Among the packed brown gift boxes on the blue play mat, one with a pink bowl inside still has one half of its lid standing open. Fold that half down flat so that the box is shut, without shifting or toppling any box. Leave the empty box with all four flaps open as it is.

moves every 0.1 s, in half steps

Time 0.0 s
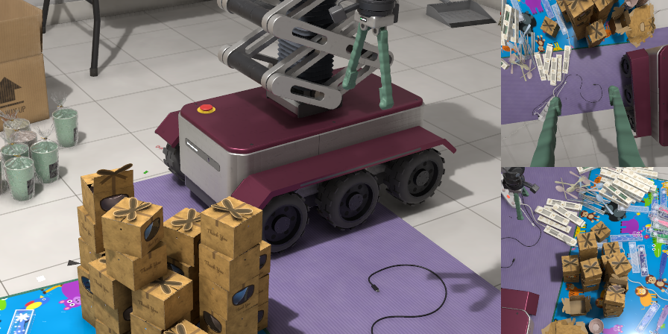C527 R560650610500600499447501585096e571517664

R502502501500500500460
R485504497499500502460
R459506493498500503460
R431510488496502507460
R413514483495502508460
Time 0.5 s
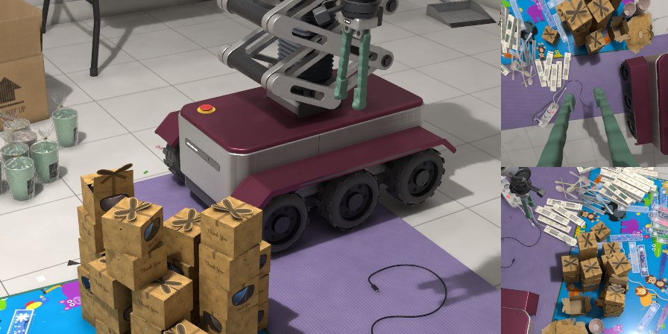C527 R549652607497600497448501585027e568517662

R401516480495502511460
R398514481495502511500
R399516482493502510500
R399516482493500510500
R398518481493500510500
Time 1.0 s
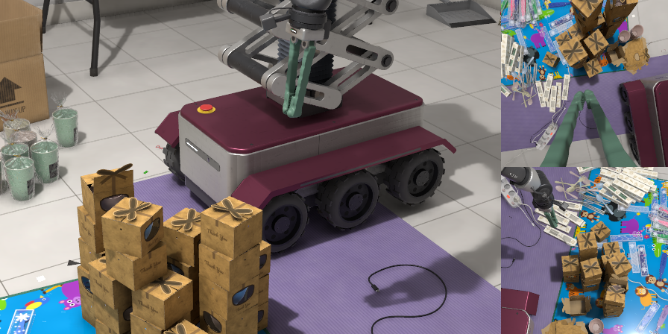C527 R521655601488599493449500586000e556522657

R401518480495502511500
R398518481494502513500
R398518481492502512500
R399520482493502510500
R402522481493502510500
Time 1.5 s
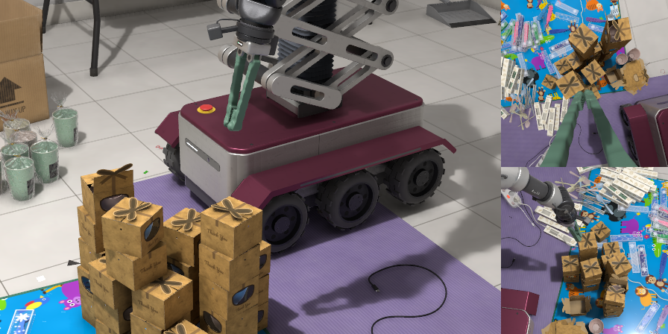C527 R494661596478597488450499587000e542531654

R401522480492500512500
R401524483492500512500
R399526482493502510500
R402526481493502510500
R402528481492502512500
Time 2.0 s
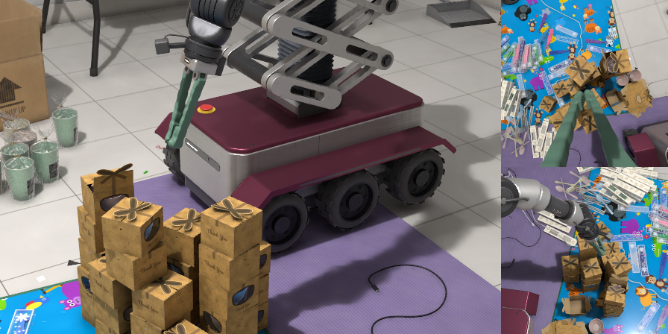C527 R466667590469594483452500588000e528543652

R403532484492502512500
R410532484493500510500
R414532484493500510500
R431530488495500508500
R449524493496500507500
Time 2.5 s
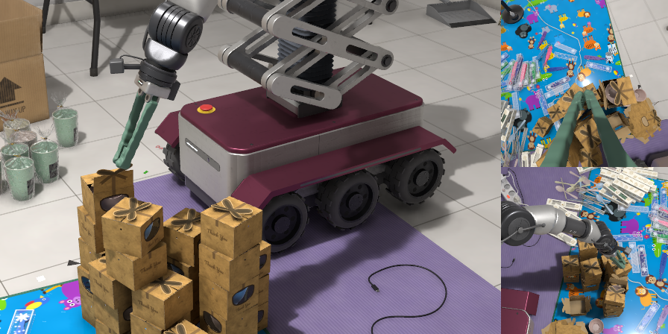C527 R444676585462590480452499588000e514562655

R471514497
R490506501
hold
R503498502499500502500
hold
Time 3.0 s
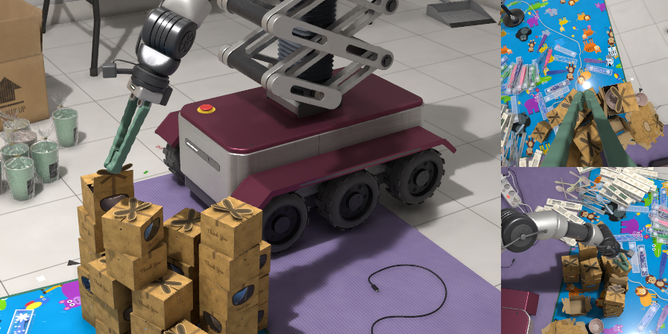C527 R441677585460589479453499588000e511567656

R502500504
R504512508
R508532510
R506542520
R499538535
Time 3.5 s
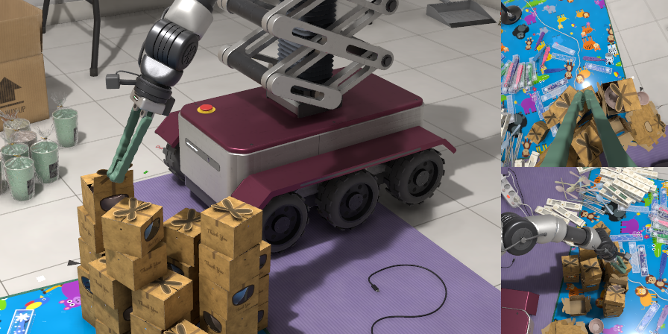C527 R441684587460589479452499588000e511571657

R490524544
R483514548
R479510546
R481516543
R487524534
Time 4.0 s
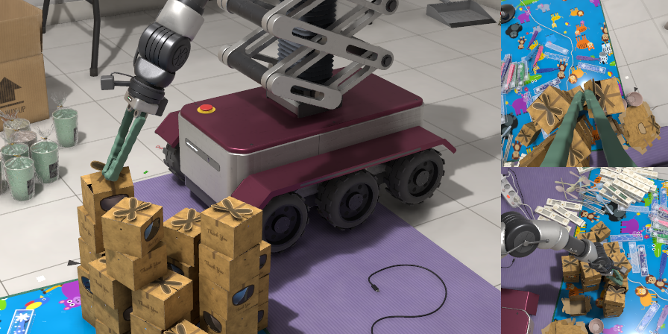C527 R437689599460589479452500588000e508567657

R488526526
R492524519
R497518512
R500512507
R499508504
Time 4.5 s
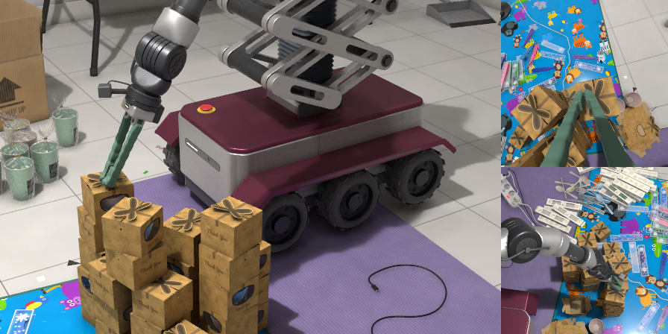C527 R435694602460589479452500588000e505571659

hold
R502502504
hold
hold
R501498503
R501486503
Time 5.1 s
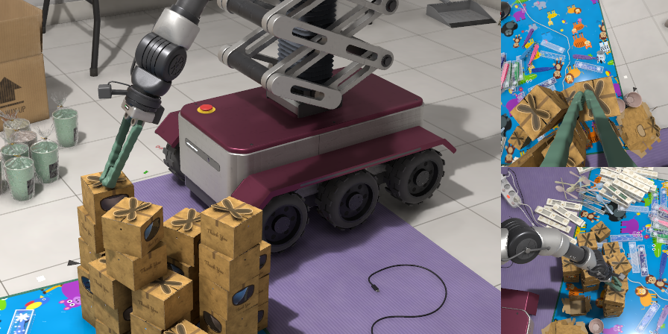C527 R435694602460589479452500588000e505572659

R501470503499500502540
R503444502499500502540
R506426509500500500540
R512414515501500498540
R515412522500500500540
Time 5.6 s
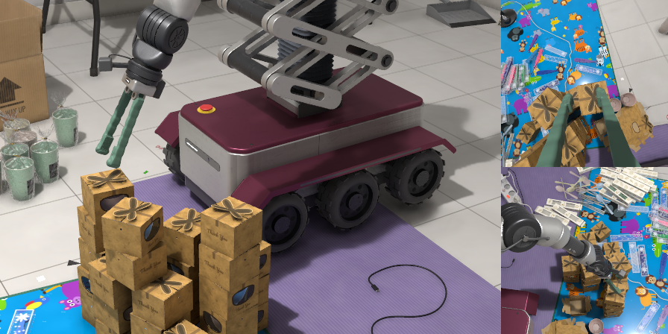C527 R436679604460589478452500588057e506553656

R520422525500500500539
R518440527
R513468516
R506490506
hold
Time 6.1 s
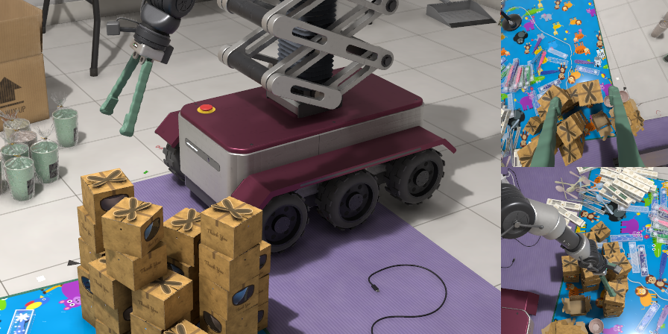C527 R439665608460589478452500588096e508537657

R499500502
hold
hold
hold
hold
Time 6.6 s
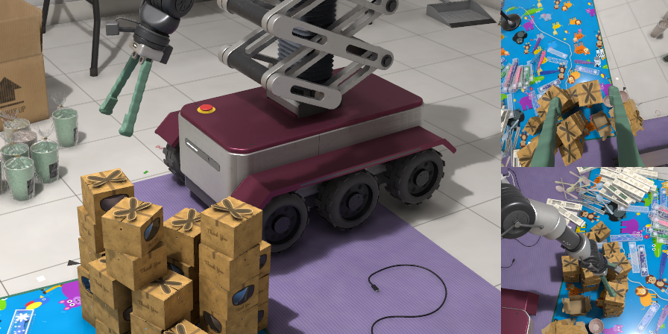C527 R439665608460589478452500588096e508537657

hold
hold
hold
hold
hold
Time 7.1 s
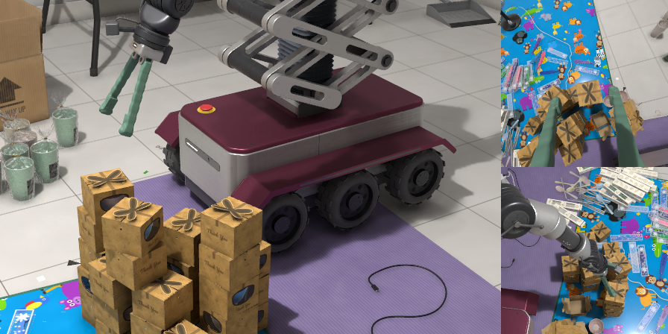C527 R439665608460589478452500588096e508537657

done
